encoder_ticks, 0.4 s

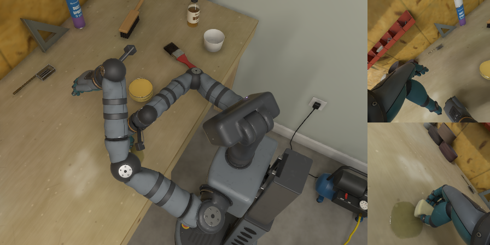R joints 88 18 -78 102 60 -80 55, 459 59 32, 0 0 -100, 88 47 0, 29, tips 16 21 125, 21 65 126, 4 66 126, -13 61 122, -28 61 109. L joints 114 8 -59 58 63 -106 43, 528 35 277, 0 0 -100, -100 0 0, 96, tips 15 12 123, 21 -106 124, 4 -106 125, -13 -107 122, -28 -104 102. Torso joints 618. Camera 36 434 1101, 22 -46 -86, -88 -48 4
3046,2254,1156,3211,2727,1142,2679,29,16,21,125,21,65,126,4,66,126,-13,61,122,-28,61,109,3349,2134,1373,2704,2762,837,2533,96,15,12,123,21,-106,124,4,-106,125,-13,-107,122,-28,-104,102,618

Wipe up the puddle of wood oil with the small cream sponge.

3033,2182,1138,3203,2685,1123,2741,14,15,28,124,21,63,126,4,65,125,-12,59,121,-27,60,109,3349,2134,1373,2704,2762,837,2533,96,15,12,123,21,-106,124,4,-106,125,-13,-107,122,-28,-104,102,618
